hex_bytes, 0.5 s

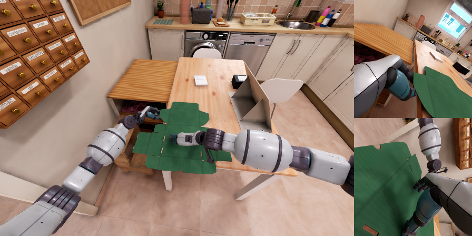R 45 666 431, 1 81 59, -100 -4 7, 119, tips 20 -16 151, 29 130 153, 6 130 155. L -116 685 645, 85 50 16, 19 0 -98, 4, tips 20 -40 153, 24 -76 155, 9 -54 93. Base. Head 4 48. Camera 1425, 0 74 67, 100 0 0

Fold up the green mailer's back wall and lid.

80080080080080080010781981881380B7A281C8008008009F997D8EE77880885BF5F8167FA7FA800800800800800800800800800800800
